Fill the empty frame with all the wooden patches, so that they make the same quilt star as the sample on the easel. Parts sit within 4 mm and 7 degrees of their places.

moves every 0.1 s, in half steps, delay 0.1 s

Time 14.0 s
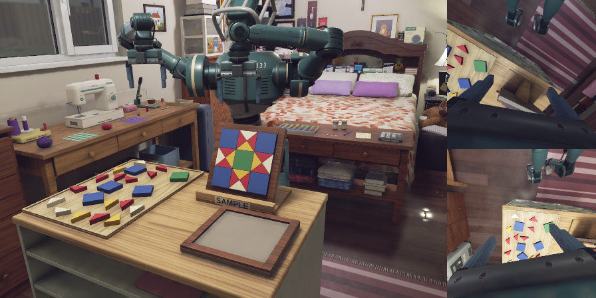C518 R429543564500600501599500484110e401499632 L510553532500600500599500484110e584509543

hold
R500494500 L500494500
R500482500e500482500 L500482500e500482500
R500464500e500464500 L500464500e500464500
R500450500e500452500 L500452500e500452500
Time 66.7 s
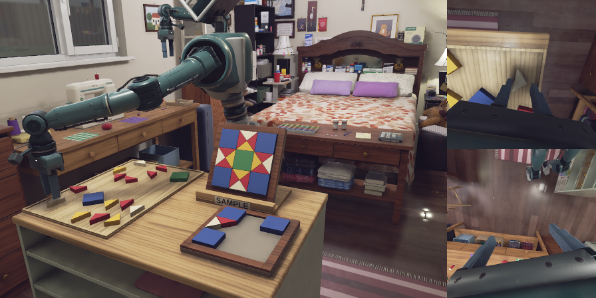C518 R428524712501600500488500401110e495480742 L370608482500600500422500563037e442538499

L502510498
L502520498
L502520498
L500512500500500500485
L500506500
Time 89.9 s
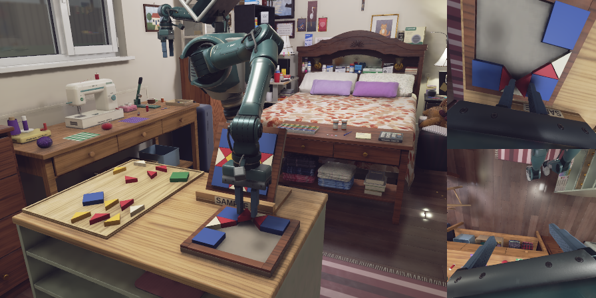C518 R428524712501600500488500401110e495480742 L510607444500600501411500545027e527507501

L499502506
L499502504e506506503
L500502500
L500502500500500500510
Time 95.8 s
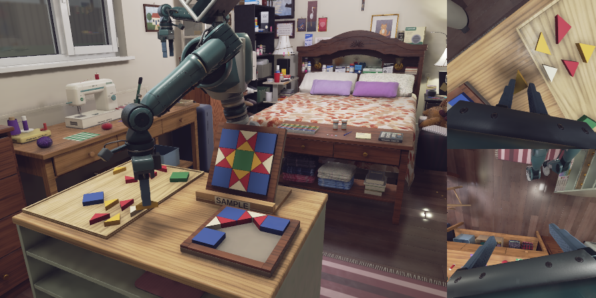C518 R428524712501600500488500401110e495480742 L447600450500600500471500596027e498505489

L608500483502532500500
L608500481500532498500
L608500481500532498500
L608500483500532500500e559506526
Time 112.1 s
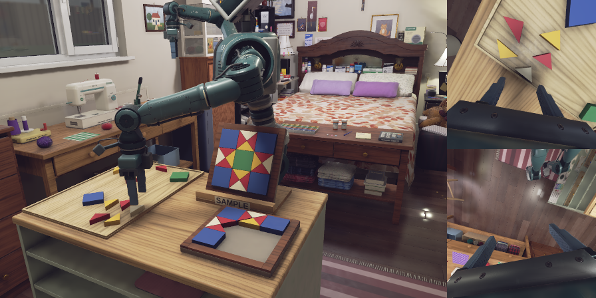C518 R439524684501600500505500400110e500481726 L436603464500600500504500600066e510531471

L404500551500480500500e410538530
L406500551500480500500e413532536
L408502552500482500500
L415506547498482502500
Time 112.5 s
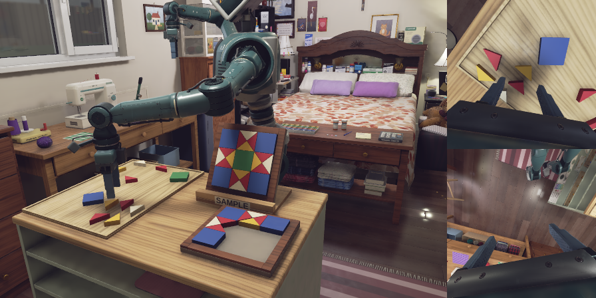C518 R439524684501600500505500400110e500480726 L416603475500600501489499599066e491539477

L426514541498480502500
L444520529500480500500
L466524519500484500500
L482520509500490502500
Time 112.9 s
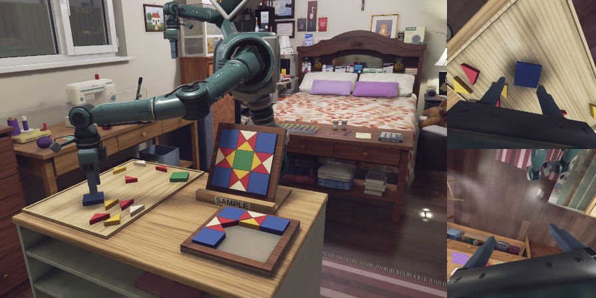C518 R439524685501600500505500400110e500480726 L401605484500600500475500597066e476543486

L493514503
L498506500500498500500
hold
hold
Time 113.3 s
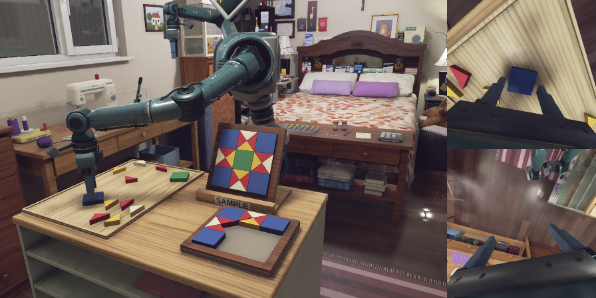C518 R439524684501600500505500400110e500480726 L399608485500600500470500595066e473544488

L500510500
L498518500
L498520502
L498512500500500502485
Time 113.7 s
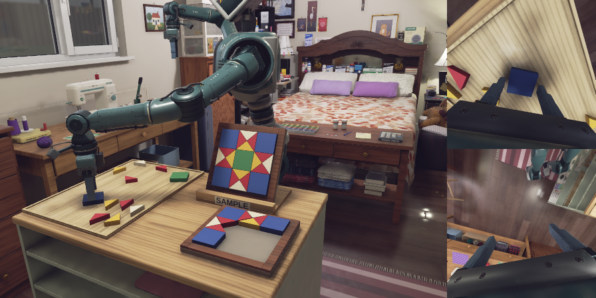C518 R439524684501600500505500400110e500480726 L399610485500600500470500595066e473545489

L500506500
L502504500
hold
hold
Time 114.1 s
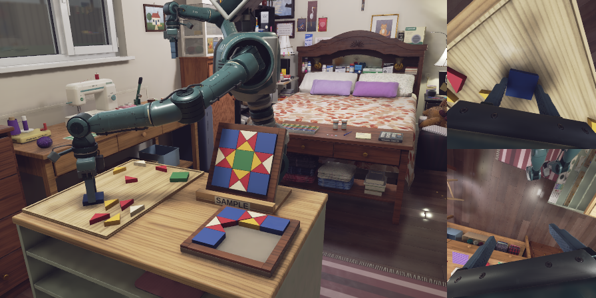C518 R439524684501600500505500400110e500480726 L398612485499600500470500595057e473546489

L500502498500500498494
hold
hold
hold
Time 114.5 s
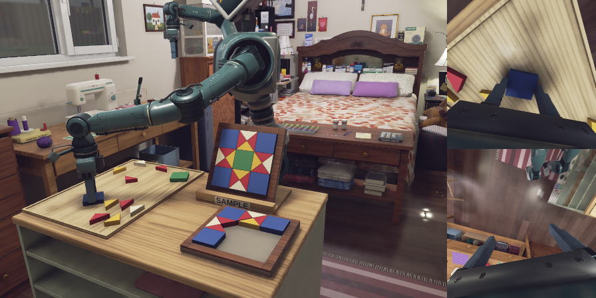C518 R439524685501600500505500400110e500480726 L398612485500600500470500595056e473546489

L502482500
L507462497500498500500
L523446485500492500500
L545446471500486500500
L570460455500484500500
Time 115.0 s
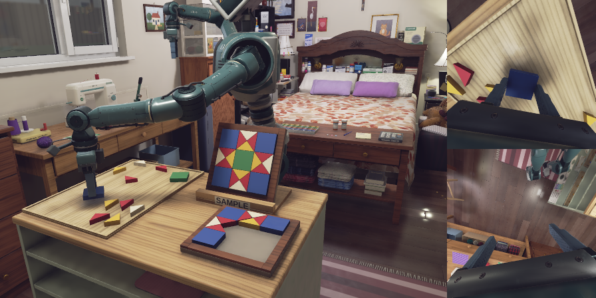C518 R439524685501600500505500400110e500480726 L400605484500600500468500595056e475543486

L588480444500484500500
L598492437502482500500
L600498435502482500500
L600500435500482498500
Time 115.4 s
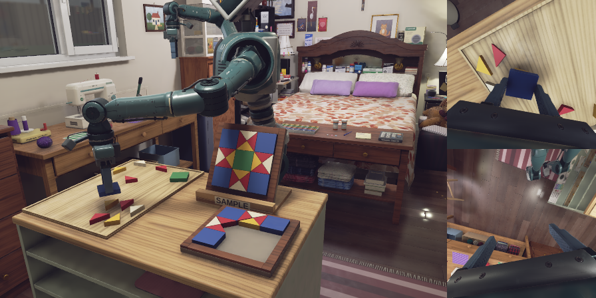C518 R439524684501600500505500400110e500480726 L417600473499600500457500590056e493538476

L600500437500484498500
L600500437500484500500
L600500437500482500500
L600500435500482500500
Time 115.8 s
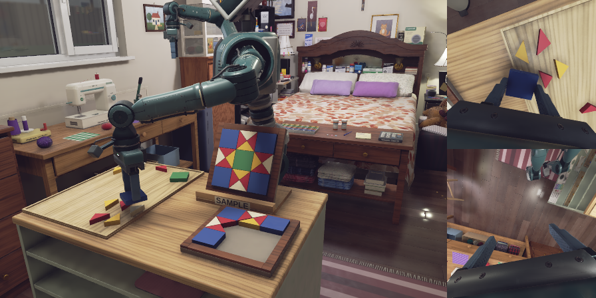C518 R439524684501600500505500400110e500480726 L435600461500600500447500585056e511529470

L600500435500482498500
L600500437500484500500
L600500437500484500500
L600500435500482500500e545460509
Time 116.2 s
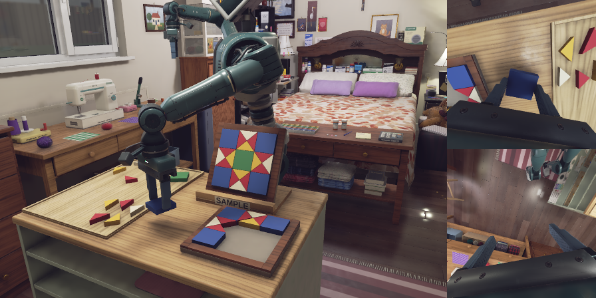C518 R439524684501600500505500400110e500480726 L459600446500600500436500577056e524517470

L598500435500482500500e539474508
L598500435500482500500e535476510
L600500437500482500500
L600500437500484498500
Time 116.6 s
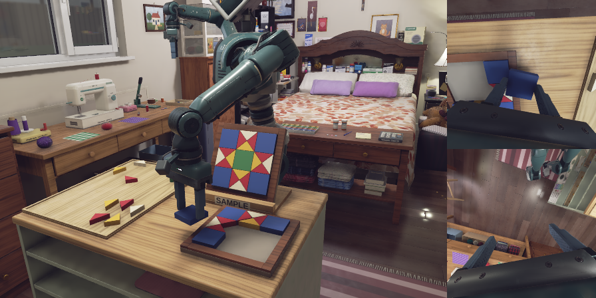C518 R439524684501600500505500400110e500481726 L479600433499600500426499568056e533510472

L600500437500484498500
L595502439500482500500
L591504442498482500500
L577510450498482500500
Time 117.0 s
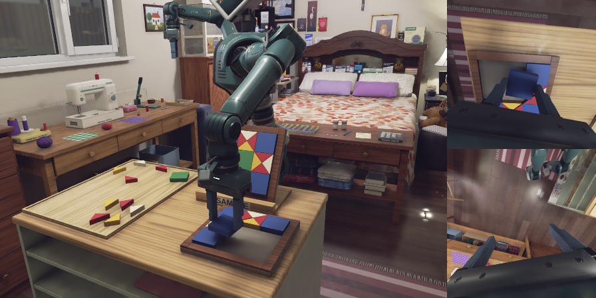C518 R439524684501600500505500400110e500481726 L499600420500600500419499558056e537508473

L559516461500484500500
L536522476500486500500
L518522487500490498500
L509514495
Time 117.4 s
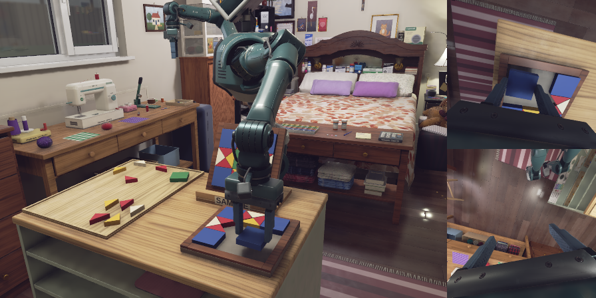C518 R439524684501600500505500400110e500481726 L512603411499600500412499548056e536511473

hold
hold
hold
L498504500
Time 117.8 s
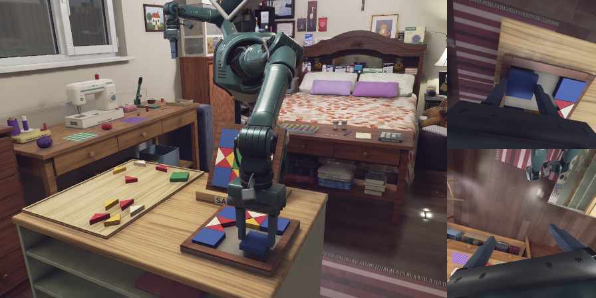C518 R439524685501600500505500400110e500481726 L513605411500600500411500546056e535512472

L498508500
L498518500
L500524498
L500520498
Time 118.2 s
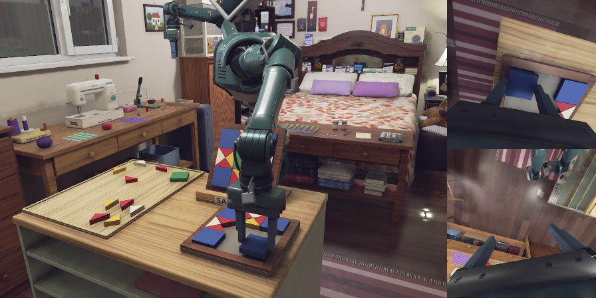C518 R439524685501600500505500400110e500481726 L513608411500600500411500546056e534513472

L501508494
L501502496
L500502500
hold
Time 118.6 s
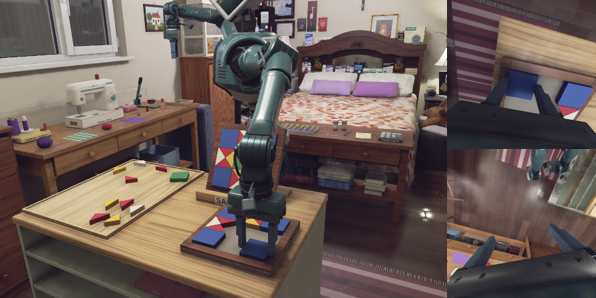C518 R439524685501600500505500400110e500481726 L513610410500600500411500546056e532516471

L500502500500500502510
L500502500500500502506
L500500500500500500500
L500500500
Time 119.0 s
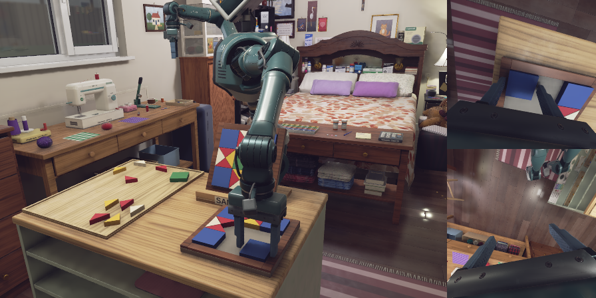C518 R439524685501600500505500400110e500481726 L513610410499600500411499546065e532516471

hold
hold
L495484503
L487468508500500500474
L466464523
